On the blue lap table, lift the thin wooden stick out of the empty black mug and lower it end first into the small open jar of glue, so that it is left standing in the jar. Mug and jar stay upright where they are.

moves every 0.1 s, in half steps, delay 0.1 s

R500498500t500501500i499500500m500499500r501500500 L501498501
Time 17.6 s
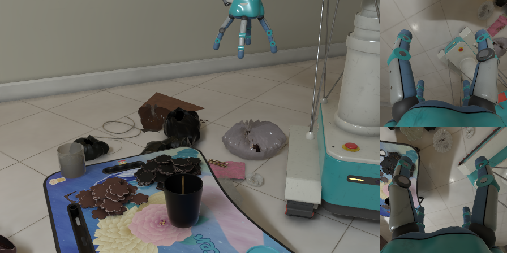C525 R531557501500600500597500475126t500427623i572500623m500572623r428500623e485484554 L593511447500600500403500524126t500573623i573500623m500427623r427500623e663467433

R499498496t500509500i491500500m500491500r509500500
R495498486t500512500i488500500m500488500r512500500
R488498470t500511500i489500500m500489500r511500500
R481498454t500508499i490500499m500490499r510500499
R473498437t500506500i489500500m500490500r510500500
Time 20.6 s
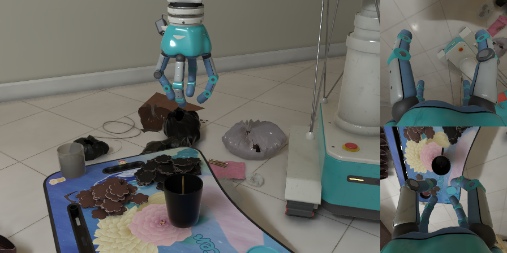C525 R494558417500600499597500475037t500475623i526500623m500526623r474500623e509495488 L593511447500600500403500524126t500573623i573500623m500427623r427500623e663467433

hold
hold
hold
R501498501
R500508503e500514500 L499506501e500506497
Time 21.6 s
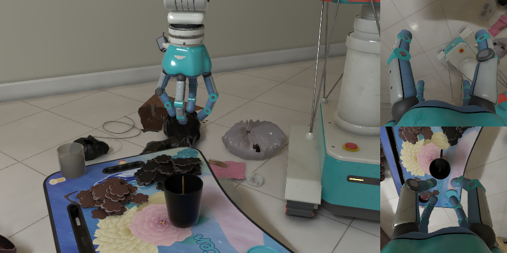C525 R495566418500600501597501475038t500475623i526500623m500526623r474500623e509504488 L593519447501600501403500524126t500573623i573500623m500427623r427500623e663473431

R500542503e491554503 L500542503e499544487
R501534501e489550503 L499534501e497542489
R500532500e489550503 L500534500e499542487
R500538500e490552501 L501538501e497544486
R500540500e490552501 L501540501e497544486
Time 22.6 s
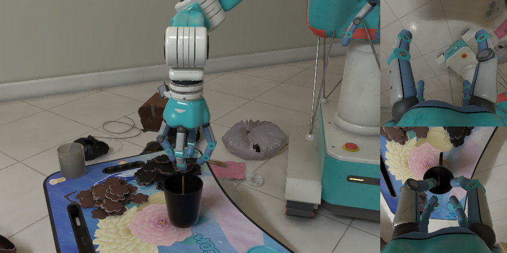C525 R494590417500600501597501475038t500475623i526500623m500526623r474500623e503533489 L593543447501600501403501524126t500573623i573500623m500427623r427500623e661497424

R499508499497500500500e489532503 L501512501e496524490
R500496497 L501500501
L500494503
hold
hold
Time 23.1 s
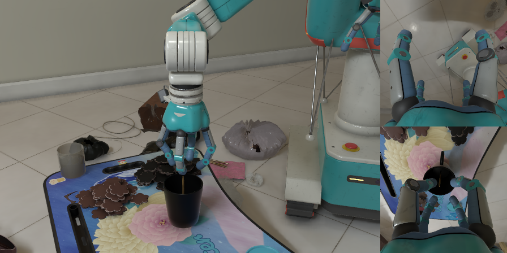C525 R494592417500600499597500475038t500475623i526500623m500526623r474500623e501539490 L593545447500600500403500524126t500573623i573500623m500427623r427500623e660501422

hold
hold
hold
hold
hold
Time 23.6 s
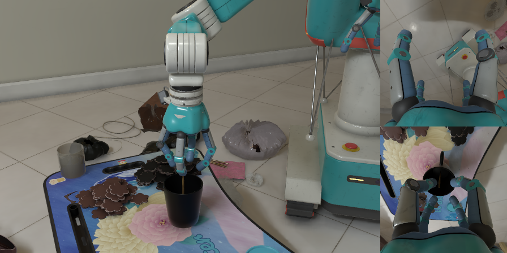C525 R494592417500600499597500475038t500475623i526500623m500526623r474500623e501539490 L593546447500600500403500524126t500573623i573500623m500427623r427500623e660502422

hold
hold
R497506497t500505500i495500500m500496500r504500500
R493514493
R492522491t500505500i495500500m500496500r504500500
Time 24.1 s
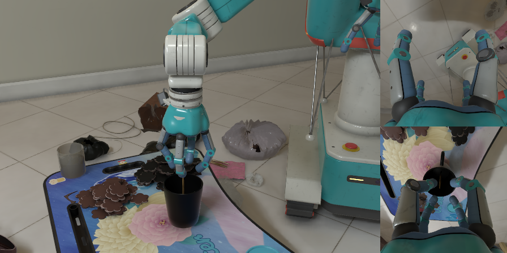C525 R494593417500600499597500475036t500475623i525500623m500525623r475500623e501539489 L593546447500600500403500524126t500573623i573500623m500427623r427500623e660502422

R494528491t500505500i495500500m500495500r505500500
R497528494t500505500i495500500m500495500r505500500
R499522499t500505500i495500500m500495500r505500500
R500512500t500505500i494500500m500495500r505500500
R501506501t500505500i494500500m500495500r505500500
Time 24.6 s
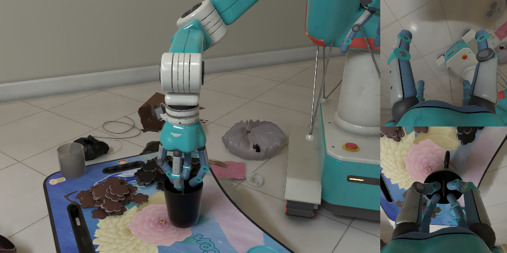C525 R493600415500600500597500475021t500484623i517500623m500518623r481500623e504541487 L593546447500600500403500524126t500573623i573500623m500427623r427500623e660502422

R500500500t500505500i494500500m500495500r505500500
Rt500505500i494500500m500495500r505500500
Rt500505500i494500500m500495500r505500500
R501498501t500505500i494500500m500495500r505500500
Rt500505500i494500499m500495500r505500500
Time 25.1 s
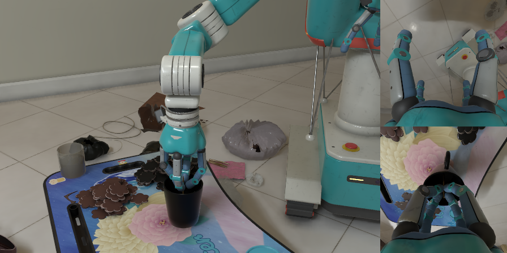C525 R493601415500600500597500475007t500491623i510500624m500512623r488500623e504541487 L593546447500600500403500524126t500573623i573500623m500427623r427500623e660502422

Rt500505500i494500499m500494500r506500500
Rt500501499m500499499r506500499
Rt500504497i495500497m500495497r505500497
R499494501t500508495i489500493m500489493r511500493
R499488501t500512493i483500489m500483490r516500490
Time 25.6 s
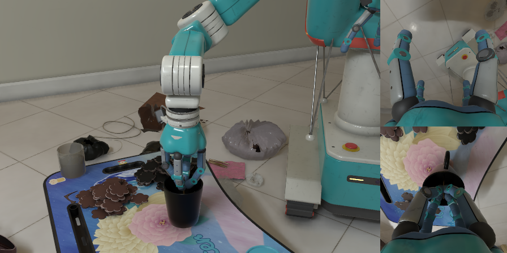C525 R493601415500600500597500475001t500494623i506500624m500509623r492500624e504541487 L593546447500600501403500524126t500573623i573500623m500427623r427500623e660502422

R500476500t500512493i483500489m500482490r517500489
R500464500t500512493m500484490
R500448500
R500436500
R501428501
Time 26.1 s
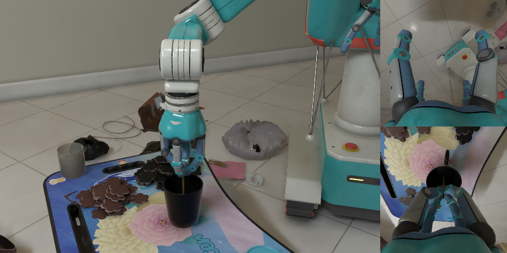C525 R492593415499600499597500475000t500495623i505500623m500507623r492500623e503539487 L593546447500600501403500524126t500573623i573500623m500427623r427500623e660502422

R501424501
R500432500
R500452500
R499472501
hold
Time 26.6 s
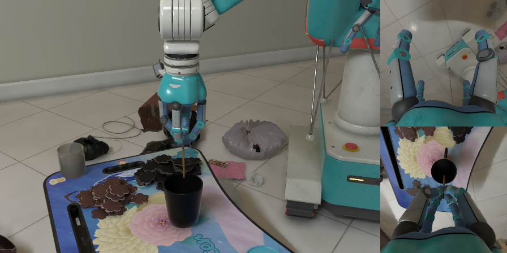C525 R493578415500600499597500475000t500495623i504500623m500507623r492500623e499533487 L593546447500600501403500524126t500573623i573500623m500427623r427500623e660502422

hold
R501498501
hold
R497498506500502500500
R489496511500504500500
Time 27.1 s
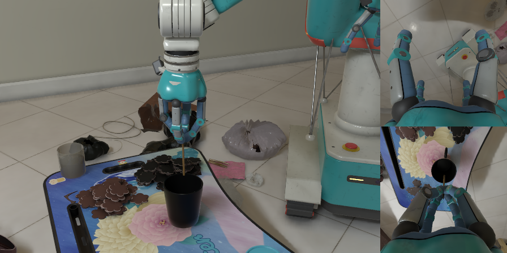C525 R493576415500600499597500475000t500495623i504500623m500507623r492500623e499533487 L593546447500600501403500524126t500573623i573500623m500427623r427500623e660502422

R474496519499508501500
R460496531497514500500
R446498545497520500500
R430498557497526500500m499484490
R421498565496530501500
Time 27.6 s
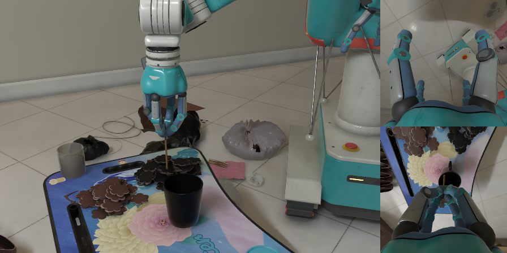C525 R482576423499600498593500463000t500495623i504500623m500507623r492500623e495532494 L593546447500600501403500524126t500573623i573500623m500427623r427500623e660502422

R419496568496530501500m499484490
R416496568496530501500m499484490
R416498568496532501500m499484490
R416498568497532500500m498484490
R414498570497530500500m498484490
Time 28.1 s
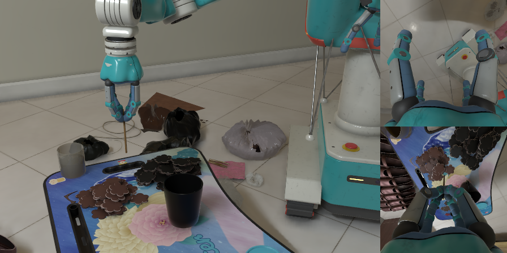C525 R462576439498600495580499441000t500495623i504500623m500507623r492500623e487530510 L593546447500600501403500524126t500573623i573500623m500427623r427500623e660502422

R416498568496530501500m498484490
R416500568496530501500t499512493m498484490
R420504564496530501500t499512493m498484490
R429508558496528501500t499512493m498484490
R441508549497522500500t499512493m498484490
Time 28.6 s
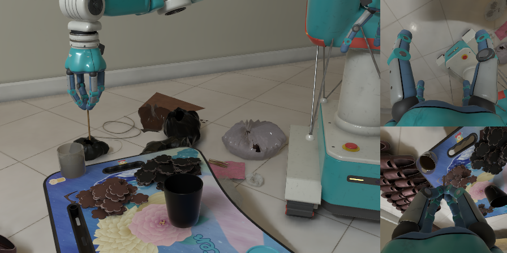C525 R438578459495600492558496419000t500495623i505500623m500507623r493500623e484527521 L593546447500600501403500524126t500573623i573500623m500427623r427500623e660502422

R453510540499518501500t499512493m498484490r516499490
R466512528499514501500t499512493i484499490m498484490r516499490
R477512520499510501500t499512493i484499490m498484490r516499490
R489506508t499512493m498484490r517499490
R496502504t499512493i484499490m498483490r516499490
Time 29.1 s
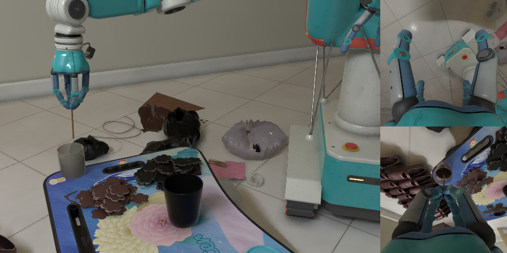C525 R427581467494599490547494412000t500495623i505500623m500507623r492500623e484526522 L593546447500600501403500524126t500573623i573500623m500427623r427500623e660502422

Rt499512493i484499490m498483490r516499490
Rt499512493i484499490m498483489r516499490
Rt499512493i484499490m498483489r516499490
R503500500t499512493i485499490m498483489r516499490
R503508497t499512493i485499490m498483489r516499490
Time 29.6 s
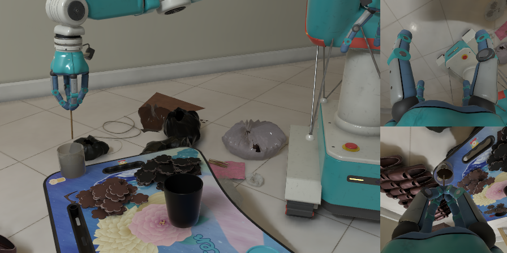C525 R427581467494599491547495412000t500495623i505500623m500507623r492500623e484526521 L593546447500600501403500524126t500573623i573500623m500427623r427500623e660502422

R504524496t499512493i484499490m498483489r516499490
R504538496t499512493i485499490m498483489r517499490
R503548497t499512492i485499490m498483489r516499490
R501550499t499512492i485499490m497483489r516499490
R500546500t499512493i485499490m497483489r516499490
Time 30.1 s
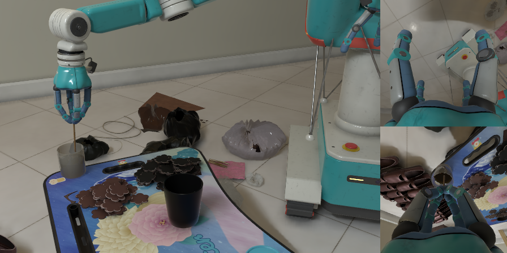C525 R428591466494599491547495412000t500495623i505500623m500507623r492500623e485530519 L593546447500600501403500524126t500573623i573500623m500427623r427500623e660502422

R499538501t499512493i485499490m497483489r516499490
R500532500t499512493i485499490m497483489r516499490
R501524501t499512492m497483489r516499490
R501518501t499512493i485499491m497483489r516499490
R500510500t499512493i485499491m497483489r516499490
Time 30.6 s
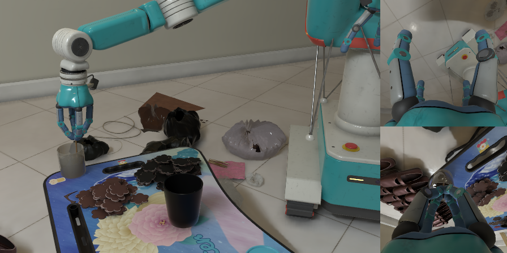C525 R428601466494599491547495412000t500495623i505500623m500507623r492500623e488534515 L593546447500600501403500524126t500573623i573500623m500427623r427500623e660502422

R500504500t499512493i485499491m497483489r517499490
Rt499512493i485499491m497483489r517499490
Rt499512492i485499490m497483489r516499490
Rt499512492i485499490m497483489r516499490
Rt499512492i485499491m497483489r516499490
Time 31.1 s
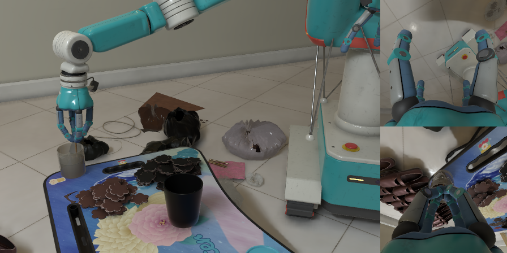C525 R428602466493599491547495412000t500495623i504500623m500507623r492500623e488534514 L593546447500600501403500524126t500573623i573500623m500427623r427500623e660502422

Rt499506497i492500496m498491495r508499496
R501498501t500500501i499500500m500499500r500500501
Rt500498500i501500500m500501500r498500500
R501498501t500497500i502500500m500502500r497500500
R501494501t500496499i504500499m500503499r496500499
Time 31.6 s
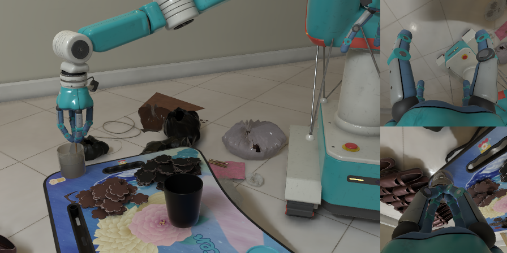C525 R428602466493599491547495412002t500493624i506500624m500509623r491500624e488534514 L593546447500600501403500524126t500573623i573500623m500427623r427500623e660502422

R501488504t500491499i509500499m500508499r492500499
R501476504t500485500i517500500m500516500r485500500
R501462504t500479500i523500500m500523500r478500500
R501448507t500476500i527500500m500527500r474500500
R504436510t500480500i522500500m500520500r481500500
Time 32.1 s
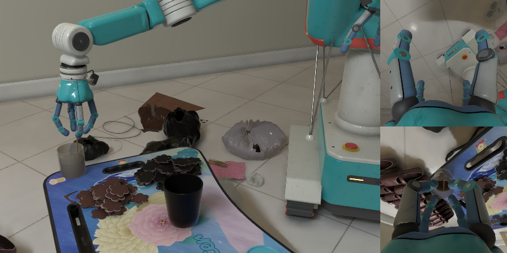C525 R428598466494599491547495412030t500478623i520500623m500522623r478500623e487533517 L593546447500600501403500524126t500573623i573500623m500427623r427500623e660502422

R506428511t500488500i514500500
R504426510
R503438509
R503458506
R503476503
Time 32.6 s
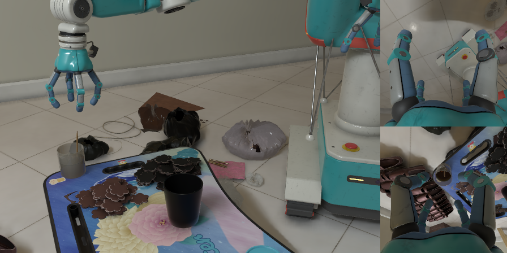C525 R429580469493599491547495412069t500458623i541500623m500541623r459500623e483526526 L593546447500600501403500524126t500573623i573500623m500427623r427500623e660502422

R500488503
hold
hold
hold
hold
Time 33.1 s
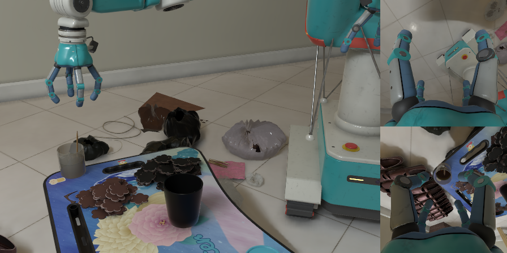C525 R429578469494599491547495412069t500458623i542500623m500541623r459500623e483525527 L593546447500600501403500524126t500573623i573500623m500427623r427500623e660502422

hold
hold
hold
hold
hold
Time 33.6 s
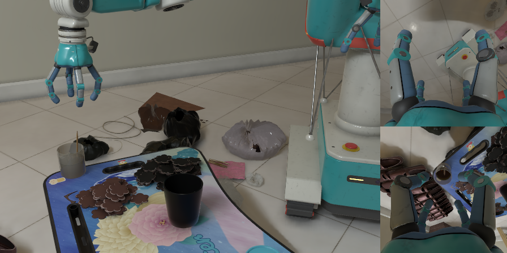C525 R429578469494599491547495412069t500458623i542500623m500541623r459500623e483525527 L593546447500600501403500524126t500573623i573500623m500427623r427500623e660502422

hold
hold
hold
hold
hold
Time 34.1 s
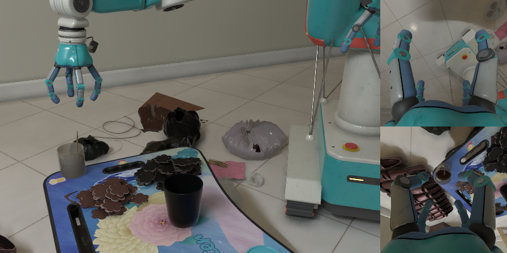C525 R429578469494599491547495412069t500458623i542500623m500541623r459500623e483525527 L593546447500600501403500524126t500573623i573500623m500427623r427500623e660502422

hold
hold
hold
hold
hold
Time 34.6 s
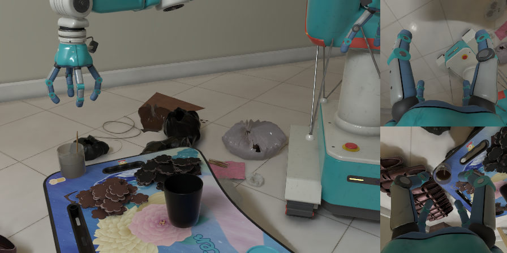C525 R429578469494599491547495412069t500458623i542500623m500541623r459500623e483525527 L593546447500600501403500524126t500573623i573500623m500427623r427500623e660502422

done
